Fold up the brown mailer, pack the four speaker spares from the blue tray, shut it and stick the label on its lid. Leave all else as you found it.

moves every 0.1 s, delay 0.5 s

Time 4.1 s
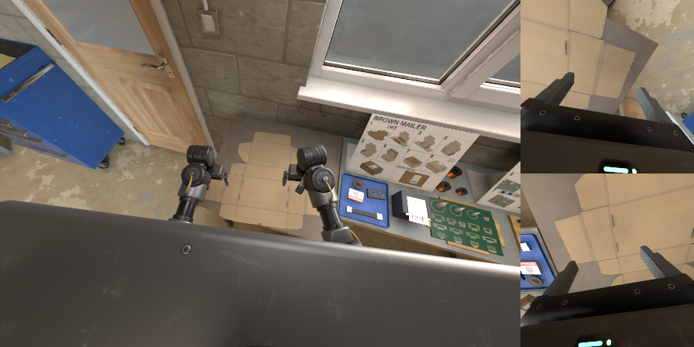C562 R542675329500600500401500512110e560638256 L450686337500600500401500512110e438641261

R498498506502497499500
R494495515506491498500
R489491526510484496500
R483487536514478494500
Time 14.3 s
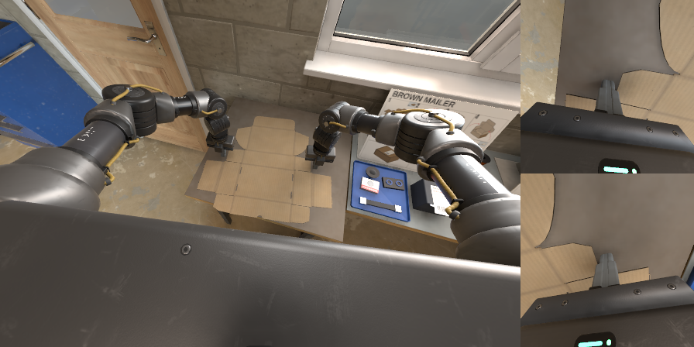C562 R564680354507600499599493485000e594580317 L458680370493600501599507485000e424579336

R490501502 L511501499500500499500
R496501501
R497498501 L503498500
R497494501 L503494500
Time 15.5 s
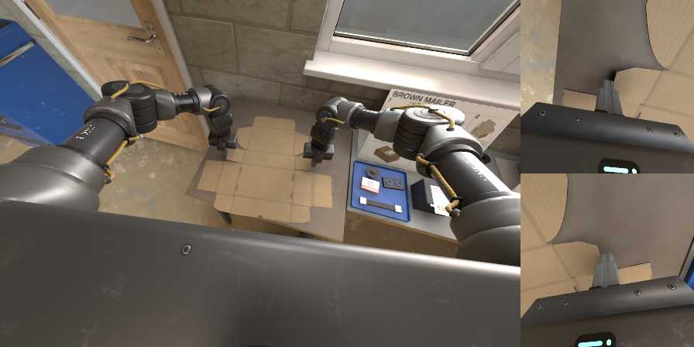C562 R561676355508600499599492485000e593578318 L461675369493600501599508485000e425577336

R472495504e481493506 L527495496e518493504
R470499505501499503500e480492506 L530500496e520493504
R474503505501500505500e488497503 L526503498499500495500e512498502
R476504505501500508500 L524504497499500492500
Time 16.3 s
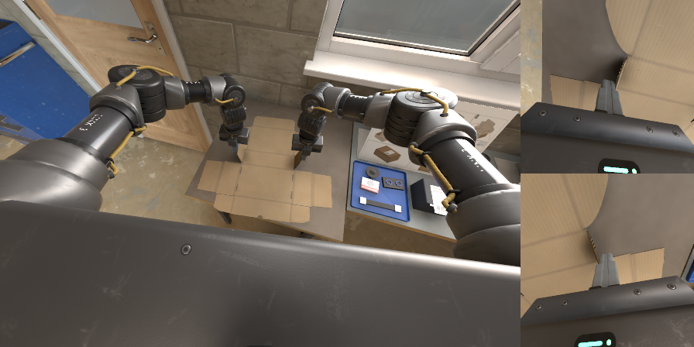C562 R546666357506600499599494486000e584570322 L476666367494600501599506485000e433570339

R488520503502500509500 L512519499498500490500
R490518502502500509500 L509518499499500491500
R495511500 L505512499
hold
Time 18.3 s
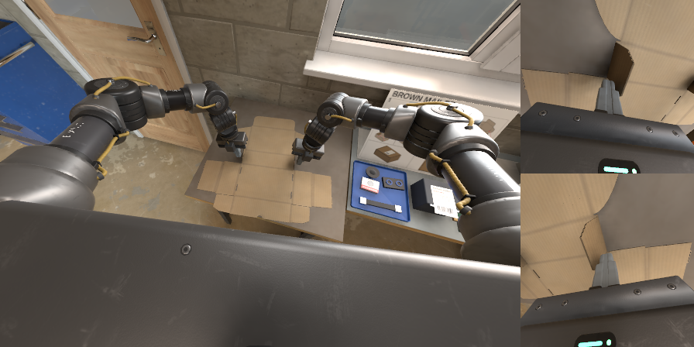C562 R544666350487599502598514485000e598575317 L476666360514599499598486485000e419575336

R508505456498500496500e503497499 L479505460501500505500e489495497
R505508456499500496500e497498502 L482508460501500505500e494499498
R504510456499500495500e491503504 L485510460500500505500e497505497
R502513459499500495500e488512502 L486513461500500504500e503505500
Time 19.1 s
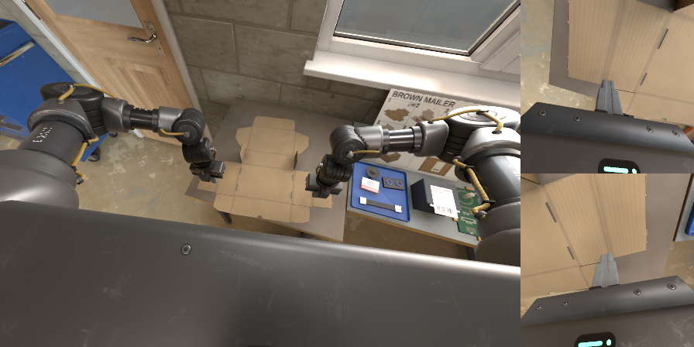C562 R555667313500600501599500485000e611573312 L455667328500600501599500485000e400574330

R494508501 L506507499
R490502502500500500500 L510502498
R491502502 L509501498
R496501501
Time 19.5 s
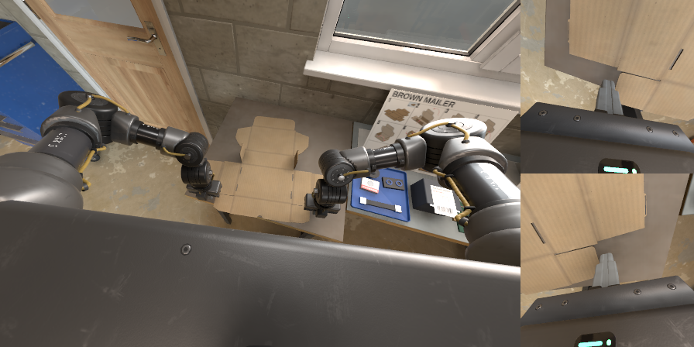C562 R556677300506600499599494486000e606581312 L451677315494600501599506485000e402579329

R496498501 L503498500
R496495501 L503494500
R496490502e498490505 L503490500
R495486501e496485508 L504487500
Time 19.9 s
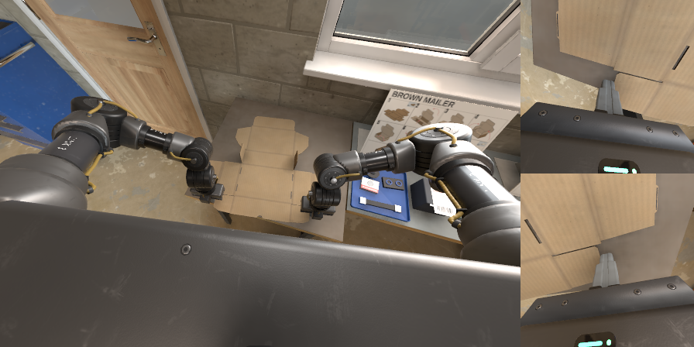C562 R554680300508600499599492486000e603585312 L453680315493600501599507485000e405583329

R493484501e493481511 L507484500
R492483501e491482510 L509483499e510485510
R488483502e489485510 L512483498e517480512
R484484503e484483511 L516484498e519483511
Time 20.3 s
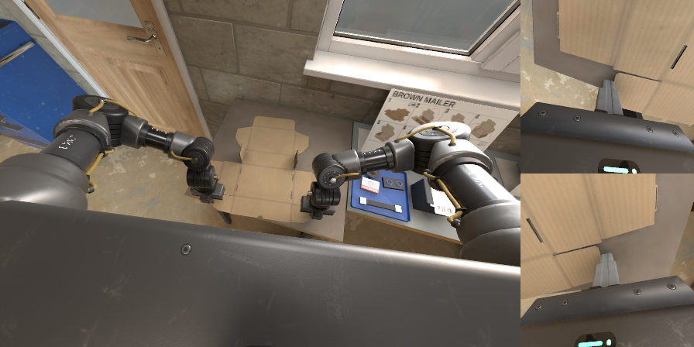C562 R554679300508600499599492486000e602584312 L453678314493600501599508486000e406582329

R480487503e478482513 L521487497e524486510
R476490504e476487511 L524491497e528487511
R472494505e477495508 L527494496e529492508
R469498505e478500505 L530498496499500497500e526500505
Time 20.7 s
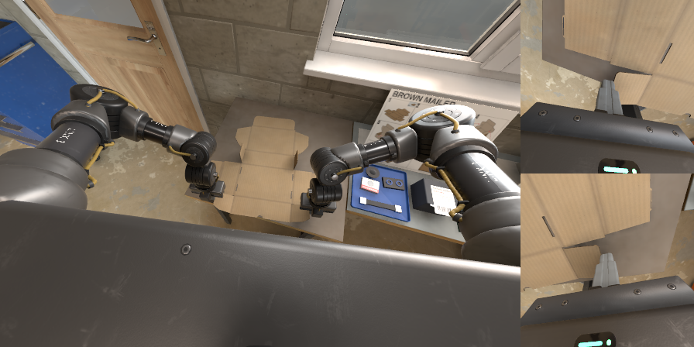C562 R552672300508600499599492486000e599577316 L455672315492600501599508486000e408577332

R473504505501500505500e488506501 L527503497499500495500e514506501
R475505505502500509500e500507498 L525505497499500492500
R477509503502500510500e507513495 L523509496499500491500
R479512502501500510500e511521491 L521512496499500490500e487520491
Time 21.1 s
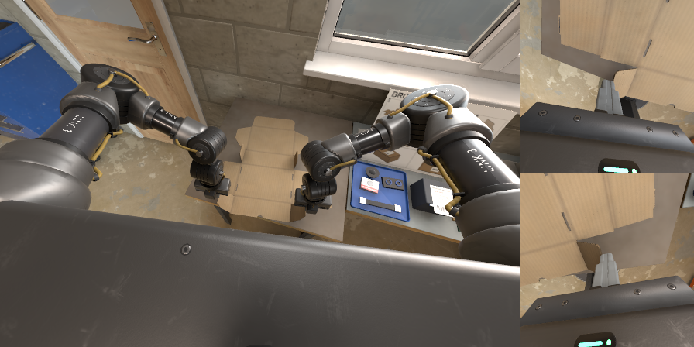C562 R543665302508600499599492485000e588569323 L463665314492600501599508486000e421569339

R482515503501500509500e514524489 L518515497498500490500e482524489
R484518503502500509500e515524488 L516518498498500490500
R487519502502500510500e517521487 L512519498499500491500
R491518501501500509500 L509518498499500491500
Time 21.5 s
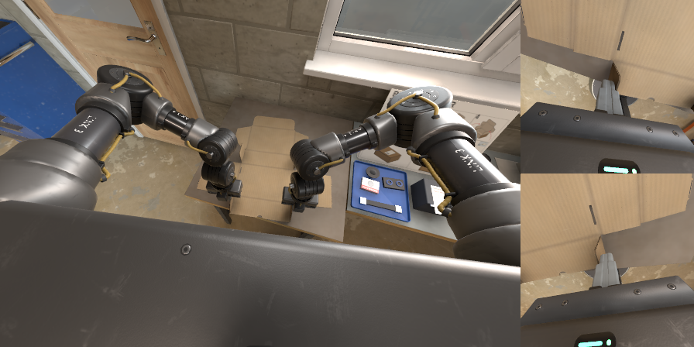C562 R533667303500600500599500485000e584571322 L473667312500600500599500486000e425571338

R496512500501500505500 L505511499
L501504500500500498500
hold
hold
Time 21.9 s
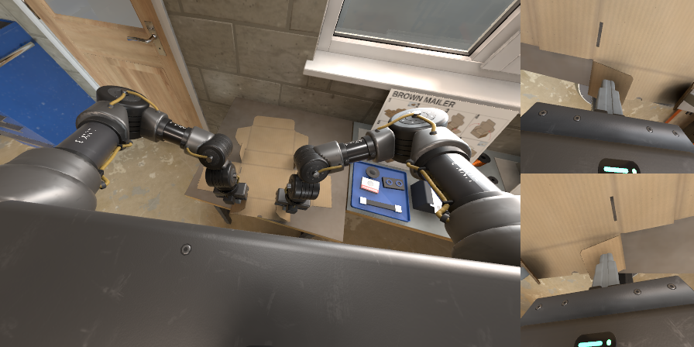C562 R525675304484599502598516486000e591582316 L482675310516599497598484486000e418582333

R514485500499500498500 L487485504500500502500
R528471500499500496500 L473471508501500505500
R536471503499500495500 L465472514501500505500
R542479506499500495500 L461479518501500505500
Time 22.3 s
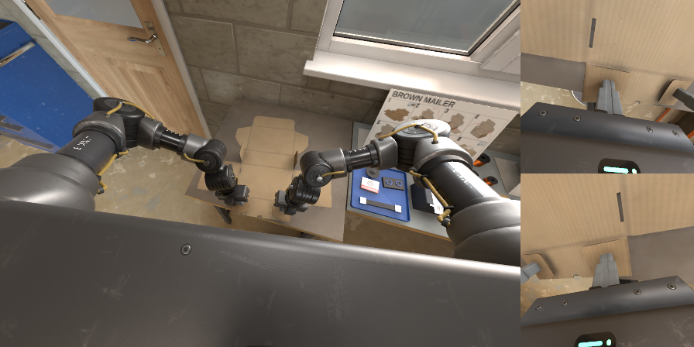C562 R523678305480598503597520486000e593585315 L483678311521598497597479486000e414585331

R545486509499500495500 L459486521501500506500
R546492510499500494500 L460492524500500506500e475479495
R547496512499500494500 L459496526500500506500e475482493
R546499514499500495500 L459499527501500505500e477486491
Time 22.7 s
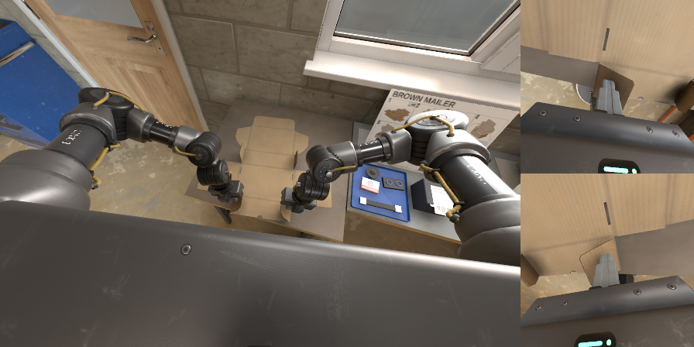C562 R531670304483599503598517486000e597580315 L475670313517599498597483486000e411579332

R544502515499500495500 L462502528501500505500e481489492
R544504518499500494500 L464504531501500505500
R542509522499500494500 L467509533501500506500
R538515524499500494500e507497496 L471515534501500506500
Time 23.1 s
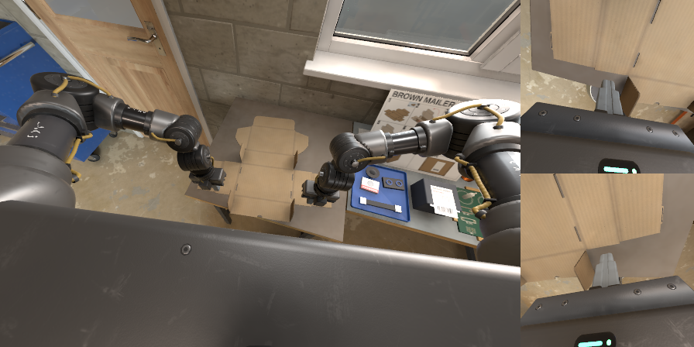C562 R551665309491600502599509486000e610570313 L457665323509600499599491486000e398569331

R529525520499500495500 L478525528501500506500
R519531515500500495500 L486531519501500505500
R510526507 L493527509501500503500
R501517502 L499517502
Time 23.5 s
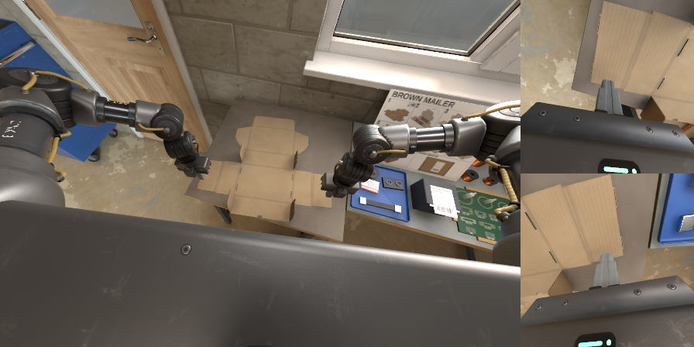C562 R570666316499600500599501486000e622566308 L441666336501600500599499485000e390564327

R494508500 L506508498
R489502500 L511502497
R491502501 L509501498
R496501501
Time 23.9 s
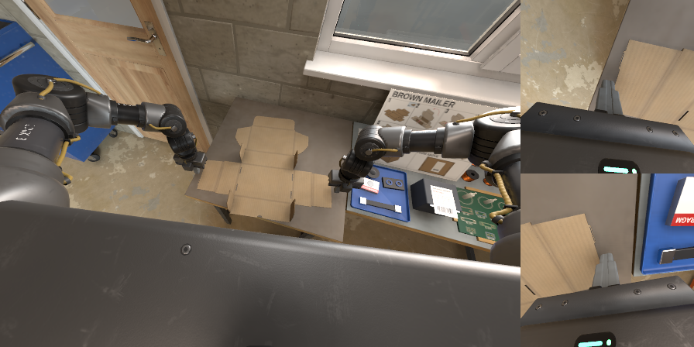C562 R581677324507600499599493486000e622569306 L432677346494600500599506485000e392568327

R496498501 L503498501
R496494501 L503494501
R496489501 L504489500
R495486500 L505486499
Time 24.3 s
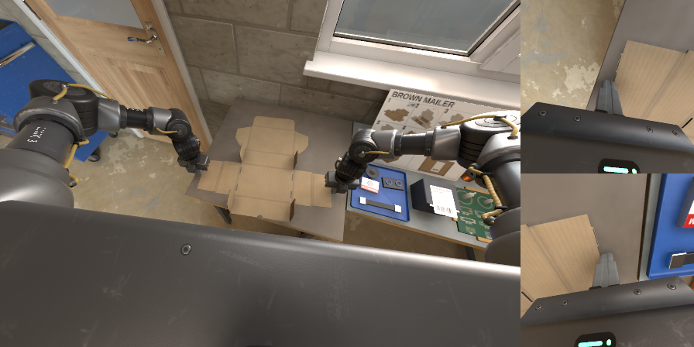C562 R580680325507600499599493486000e619572308 L435680346493600501599507485000e395572329

R493483501 L507483499
R490481501 L510481498
R486482502 L514482498e504488505
R482483503 L518484498e508489507
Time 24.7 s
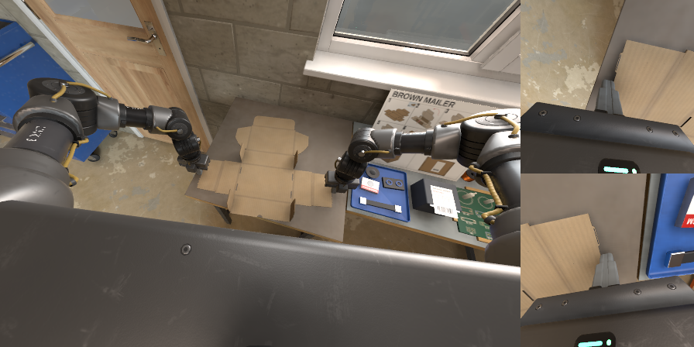C562 R579679324508600499599492486000e619571308 L435679346492600501599508486000e395571328

R477485504 L523486497
R473489505 L527489496
R469494505e479495513 L531493496
R468498505e476498513 L532498496
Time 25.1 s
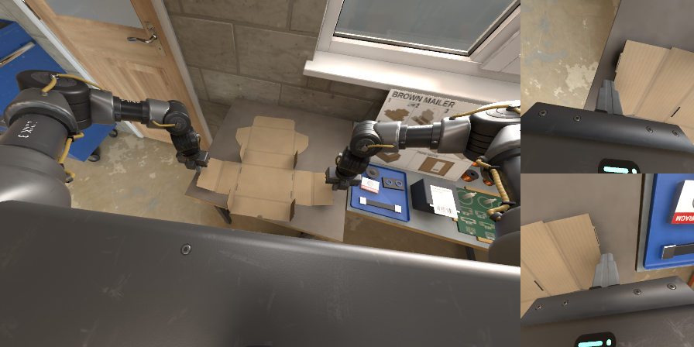C562 R578672325508600499599492486000e619567309 L436671345492600501599508486000e395567330

R472500506e478504510 L528501497
R476499505e482503508 L524499497
R485499501 L515498497
L506499498
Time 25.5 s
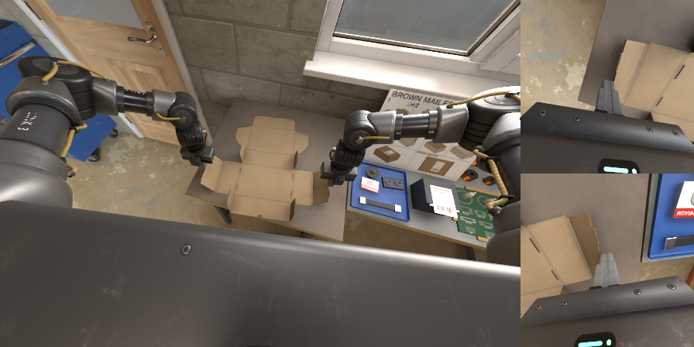C562 R570664327509600499599491485000e614563314 L444664345491600502599509486000e399563334

hold
hold
hold
R517497498 L483497503
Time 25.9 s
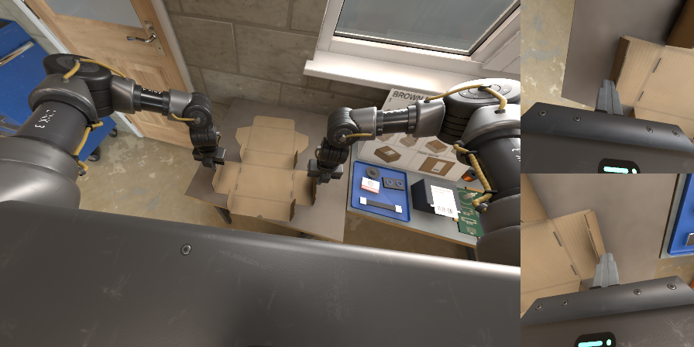C562 R558664328507600499599493486000e605563317 L456663343493600501599507485000e408563336

R534493495 L466493506
R541490493 L459491506
R537488493 L463489504
R524483496 L476482503
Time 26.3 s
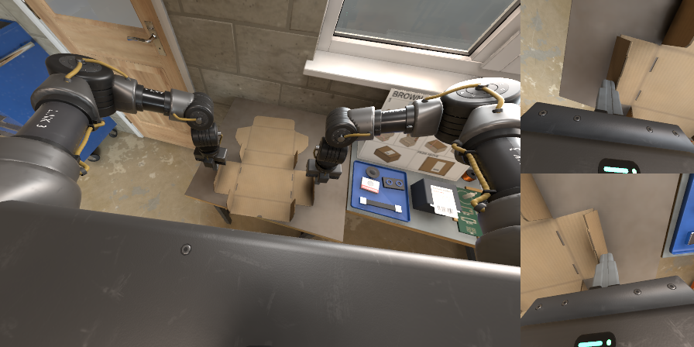C562 R558664327507600499599493486000e604563318 L456663343493600501599507486000e409563336

R505479497500503500500 L496478501500498500540
R486485488500516501500 L522485496499488499540e513491508
R472495478500530502500 L544495490497477497540e529502514
R465500472500536502500 L555499488497471496540e536508515
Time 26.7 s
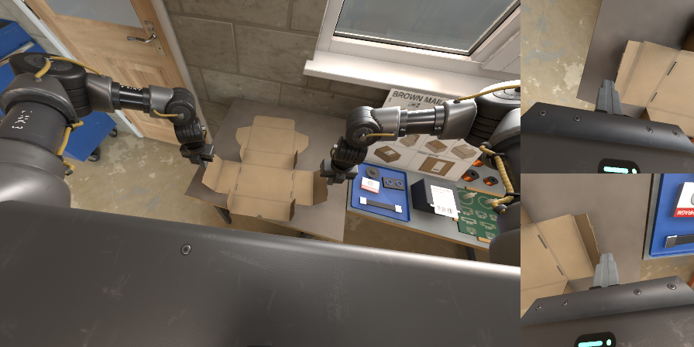C562 R572660325507600499599493486000e615560313 L442661345493600501599507486000e398561333

R463500472500536502500e476502515 L556500488497470497540
R463500471500537503500e474499515 L555500488497471496540
R463499472500537503500e473504513 L553501488497471496526
R463500471500537503500e470510512 L553505488497471496500
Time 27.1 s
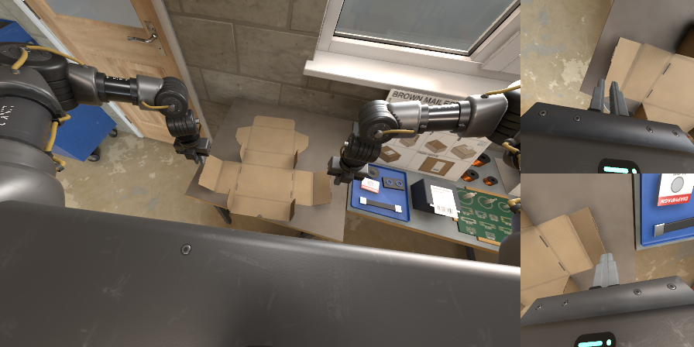C562 R571654321505600499595495469000e621556310 L445654344495600499600505498018e395556332

R464501471500537503500 L554508490497471496500
R465503471500537503500 L553512491497470496500
R466505471500536503500e454506513 L551516492498470496500
R469512472500531502500e453510511 L550520493498471496500
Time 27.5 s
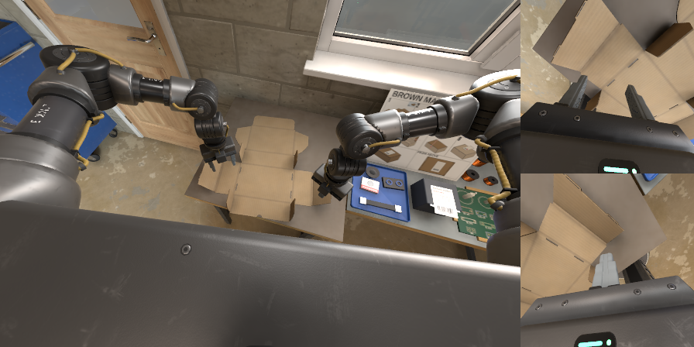C562 R555654309500600498565498424000e611558316 L469654339502600494591500541075e411560337

R475521477500524501500e461523503 L545524494498471496500
R484532486500514501500 L535535496498471496500
R494536497e504539488 L523541498498473496500
R500524501e511527490 L511531500499483497500
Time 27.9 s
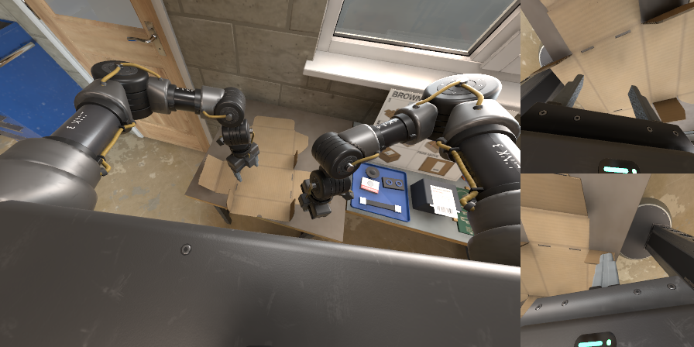C562 R539655296495600499515500401000e596563321 L493658335511599493564499577080e426568339

R500508500 L502517501
L499509500
R499500499 L498509499500500500500
L499509500
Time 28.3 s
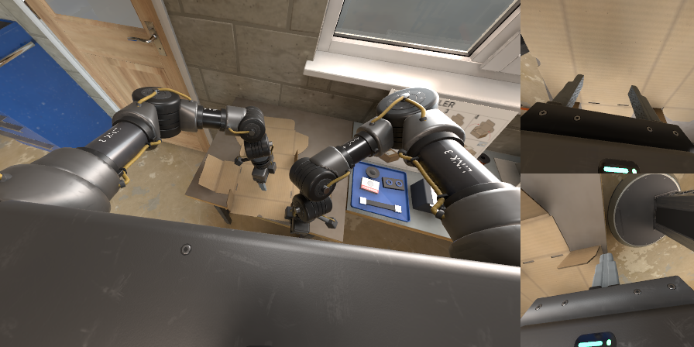C562 R531665288494600501485501401000e580572323 L511671332519598495525500597080e440581336

L500509501
L500510500
hold
hold
